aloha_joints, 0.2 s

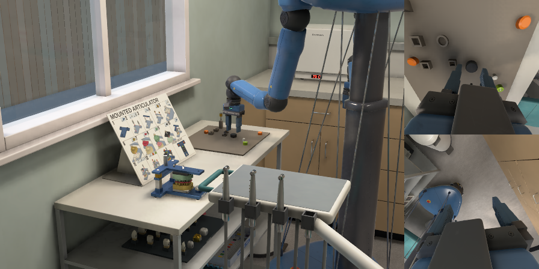R joints 45 -1 114 0 -114 -45, 319 -456 912, 0 0 -100, 0 -100 0, 94. L joints -4 10 90 0 -101 -66, 497 183 852, 0 0 -100, -94 -33 0, 45. Torso joints 740. Base. Camera -1419 1698 1563, 79 -55 -29, -57 -82 -1
[-0.078, 0.178, 1.578, 0.000, -1.760, -1.157, 0.48, 0.789, -0.010, 1.997, 0.000, -1.988, -0.789, 1.00, 0.740, 0.000, 0.000, 0.000]

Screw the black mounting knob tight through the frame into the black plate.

[-0.076, 0.173, 1.565, 0.005, -1.734, -1.133, 0.48, 0.788, -0.010, 1.998, 0.000, -1.988, -0.789, 1.00, 0.740, 0.000, 0.000, 0.000]
